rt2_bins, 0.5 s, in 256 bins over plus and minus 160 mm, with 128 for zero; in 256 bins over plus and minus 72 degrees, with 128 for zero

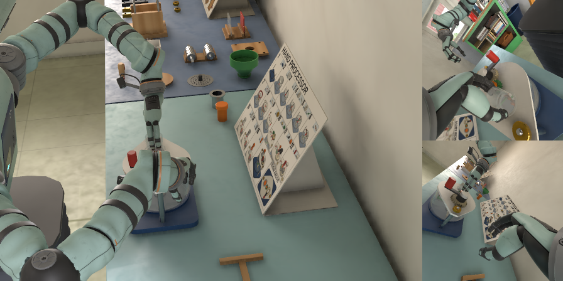R 470 -139 208, 13 23 -97, 48 84 26, 36, tips 12 15 105, 20 63 105, 5 64 106. L 421 146 155, 5 0 -100, -1 100 0, 42, tips 13 -10 105, 20 -65 105, 6 -64 105. Base. Camera 419 -1298 1082, 8 83 -55, 99 -12 -4

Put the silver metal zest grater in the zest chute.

0 128 128 128 128 128 128 140 128 128 128 128 128 128 128 128 128 128 128 128 128 128 128 78 128 132 128 128 122 128 128 121 128 128 128 128
